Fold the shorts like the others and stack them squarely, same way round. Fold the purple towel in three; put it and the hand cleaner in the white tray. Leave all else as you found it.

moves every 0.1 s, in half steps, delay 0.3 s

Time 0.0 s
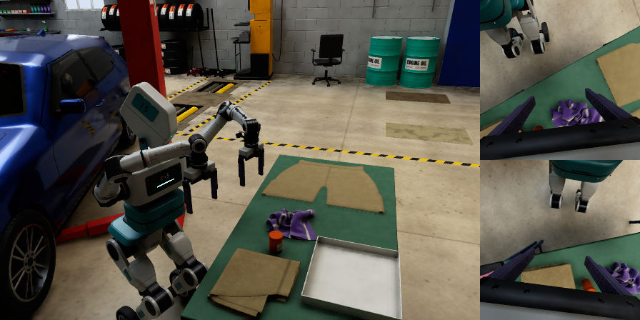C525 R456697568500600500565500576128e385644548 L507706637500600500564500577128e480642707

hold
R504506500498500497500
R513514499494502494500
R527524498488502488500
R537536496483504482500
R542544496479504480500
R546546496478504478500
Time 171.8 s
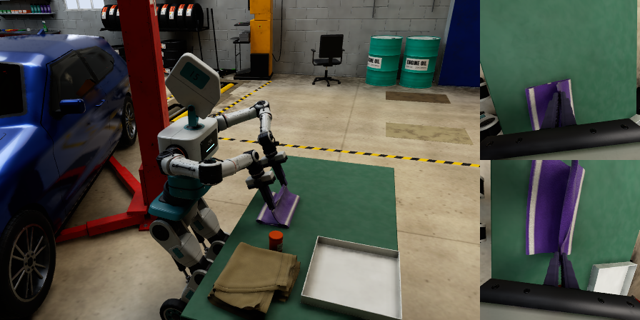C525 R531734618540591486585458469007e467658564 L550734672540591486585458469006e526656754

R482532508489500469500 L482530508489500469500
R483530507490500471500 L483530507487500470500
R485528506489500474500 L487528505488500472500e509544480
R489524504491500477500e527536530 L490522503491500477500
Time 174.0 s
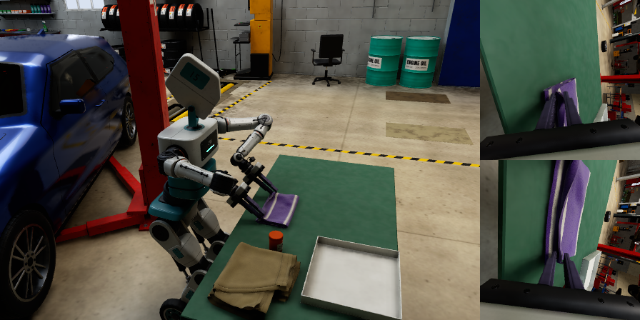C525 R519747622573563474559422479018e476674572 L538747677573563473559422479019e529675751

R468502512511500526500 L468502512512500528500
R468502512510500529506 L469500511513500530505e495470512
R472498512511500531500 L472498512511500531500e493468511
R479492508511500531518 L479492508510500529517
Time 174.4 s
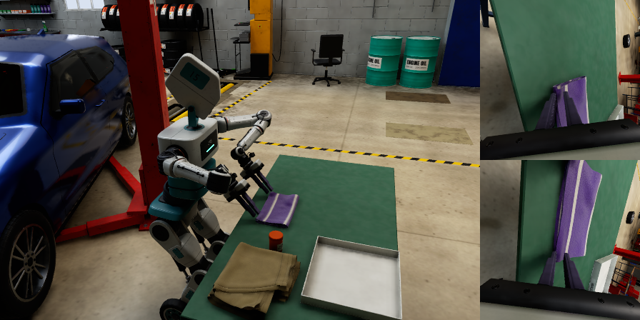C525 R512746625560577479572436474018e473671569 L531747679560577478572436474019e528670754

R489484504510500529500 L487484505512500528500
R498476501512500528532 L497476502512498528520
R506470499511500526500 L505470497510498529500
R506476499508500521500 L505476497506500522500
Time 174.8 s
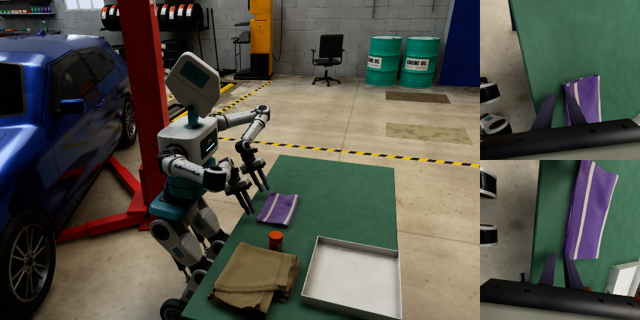C525 R506745627540590485585457470022e470666565 L526745681541590485584456469036e527663757

L502490499
R500498500 L500498500
hold
hold
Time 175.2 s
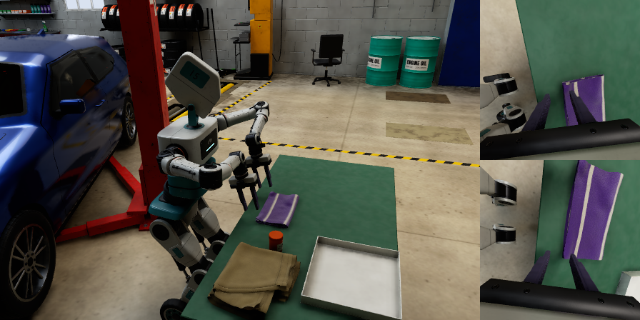C525 R507740627525596491591473467050e467662563 L526740681525596491591473467050e525658759

R513502499502500503503 L511502491502500503503
R527504498504500507506 L519504482504500507506
R533510497504500511500 L525510476504500511500
R536514497505500513508 L527514475505500513508
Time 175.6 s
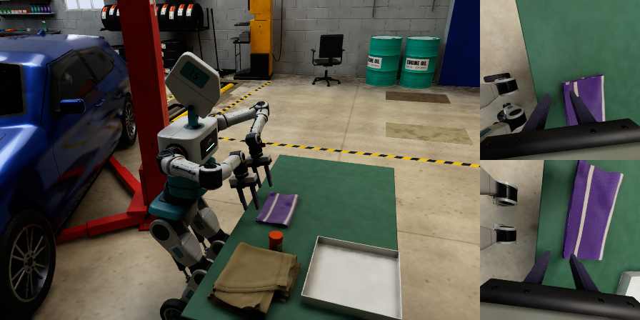C525 R507740627524597491591475467050e467662563 L527740681524597491591474467050e525658759

R532520499504500511500 L524522479504500511500
R523528500503500510500 L518528483503500510500
R514536501502500508500 L510536489502500508500
R509540499502500503500 L506538494500500504500
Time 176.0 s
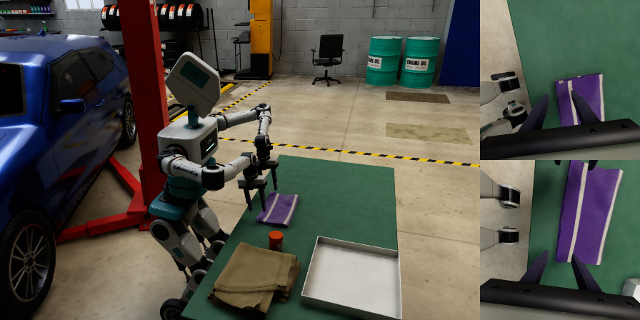C525 R515742626515599495593484466058e469664564 L532742676515599495593484467058e527659753

R504534500 L503534498501500502500e502512492
R500526500500500500500e501510502 L502526499e501506495
R500518500 L500518500
R500510500 L500512500
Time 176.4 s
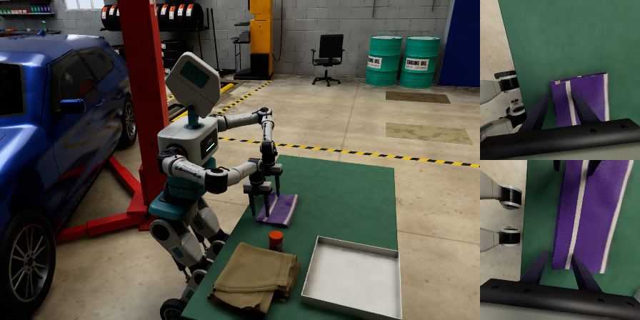C525 R518750626510599496594489466058e471669566 L535750674510599496594490466058e529664749

L500508500
R500506500
hold
hold
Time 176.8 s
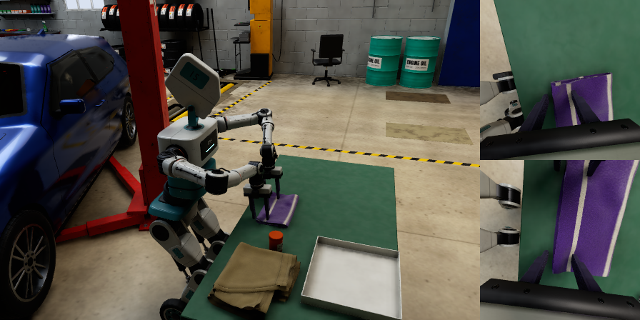C525 R518753626510599496593489466058e472670567 L535753673511599497593489466058e529665748

R500504500500500500493 L502504499498500501493
R502504499500500500486 L502504499498500501486
R506504499500500500500 L504504500500500500500
R507504496500500500487 L508504498501500497479
R507504496501500497500 L510504497
R505506497500500496490 L508504498499500498472
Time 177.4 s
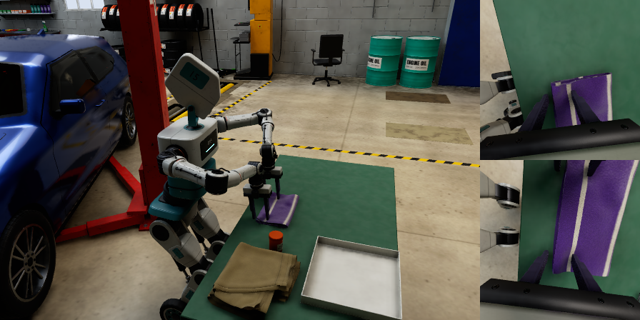C525 R518753626511599496593488466050e472670567 L535753673511599496593488466058e529666748

R507506496498500497490 L506504499498500497500
R505506497498500497493 L504506500498500497490
R507506496498500497500 L506506499498500497490
R507506496497500495492 L506506499499500494492
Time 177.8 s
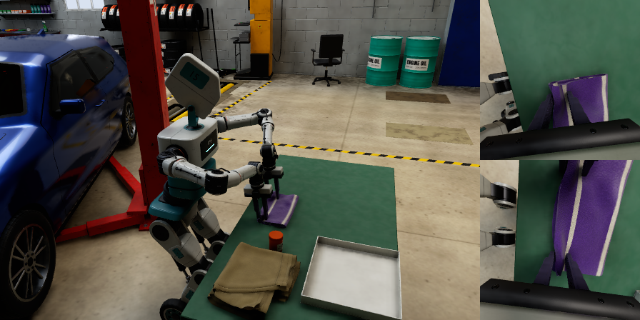C525 R520753626514599495593485466028e472670567 L537753673513599495593486466030e529665748

R509506495498500492500 L508506498498500492500
R507506496499500494493 L506508499497500495493
R507506496498500497493 L508508498498500497500
R507508496 L506508499
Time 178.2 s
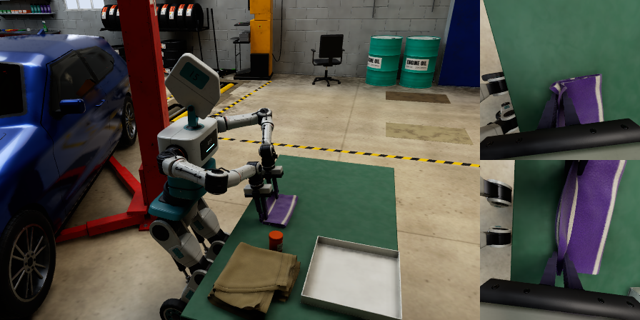C525 R521753625518598493592481467014e472670567 L538753672518598493592481467015e529665748

L504508500
hold
R501508497501500502505
R501508497501500502490 L503508501501500502490
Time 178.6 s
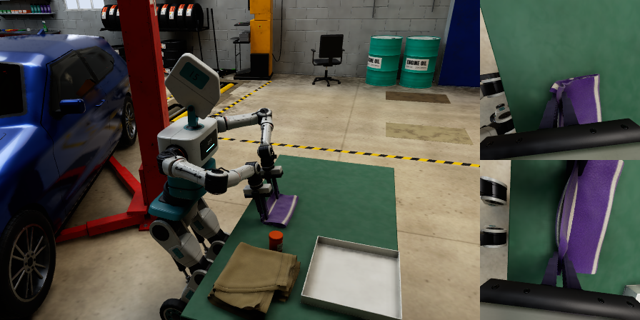C525 R523753625522597492592477467011e472670567 L539753671522597492592477467011e529665749

hold
hold
L501510502500500500500
hold
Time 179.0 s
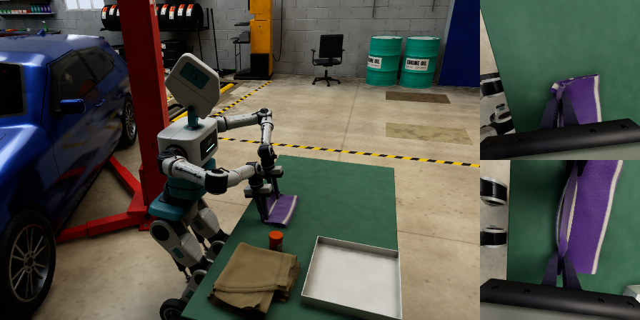C525 R523753625521597493592477467011e472670567 L540753671521597492592477467011e529665748

hold
R502498496498502497500 L501498502499500498500
R502486496496502493500 L503486501499500494500
R504468495496500489500 L504470500496500489500
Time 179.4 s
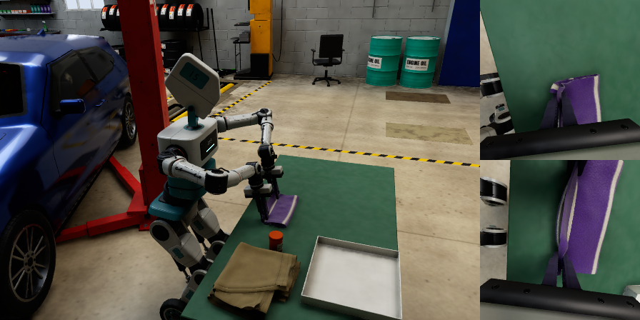C525 R523753625521597493592477467010e472670567 L540753671522597492592477467009e529665748

R505452497495500484500 L506454499494500485500
R511446496493500483500 L511446496494500482500e494468510
R518446494494500485500 L517446493495500484500e494466506
R521450492495500487500 L521450492496500486500
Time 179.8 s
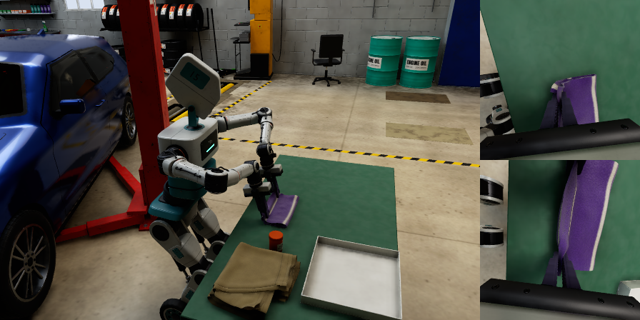C525 R523750624526596491590472467010e471668566 L540750671526596490590472468009e528664750

R520458490496500489500 L521456492495500487500
R518470494497500490500 L518468494497500490500
R512480497496500493500 L511482496498500492500
R506490499 L507490496
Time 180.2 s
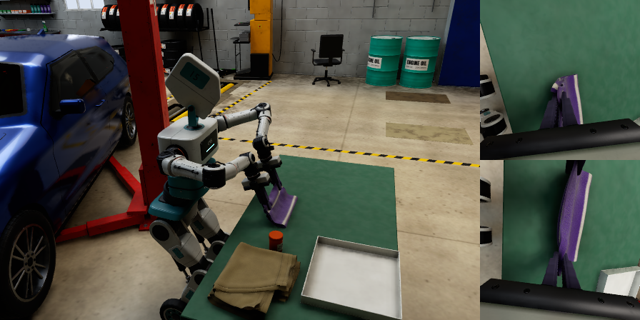C525 R527738623537592487586461469010e470662565 L544738670537592487587461469009e527658751

hold
hold
hold
hold
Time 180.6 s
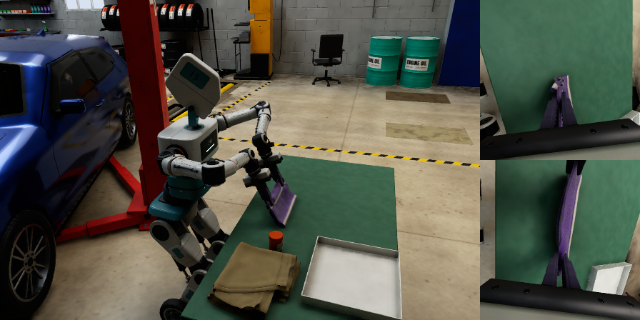C525 R529733622541590485585456470010e469660566 L546733669541590485585456469009e527656752

hold
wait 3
R507488496501500497500 L508488498498500497500
R514472492500500496500 L515472494
R519454489498500492500e493474500 L520454490498500492500
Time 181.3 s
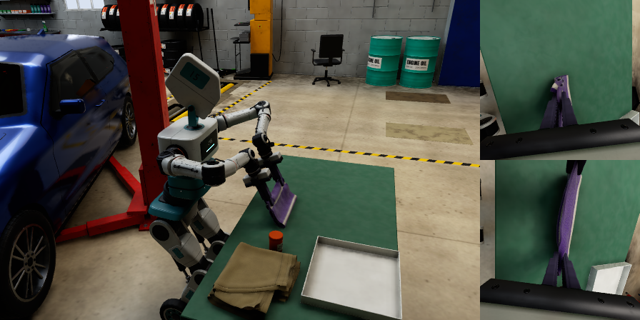C525 R529733622541590485585456470010e469660566 L546733669541590485585456470009e527656752

R524440486497500490500e491468501 L523440488497500490500
R522430487495500491500e489466502 L522430487496500489500
R518426487494500490500 L520426486496500489500
R514424489496500489500 L514424489497500490500
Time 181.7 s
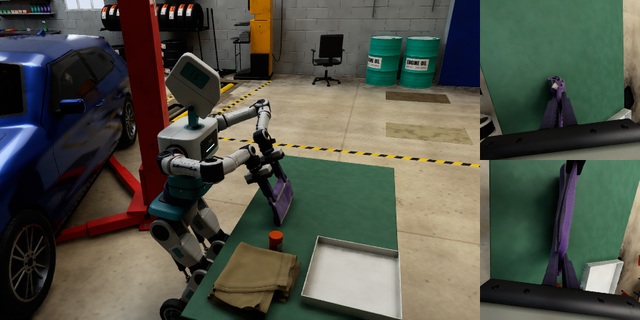C525 R533725621545588484583453470010e468657565 L550725668545588484583453470009e526653752

R510424489497502490500 L510424489497500490500e488464495
R507428489496500493500 L507428489497500490500e488464495
R506432490497500495500 L507432491498500492500e488470495
R505444492499500494500 L505442492499500494500
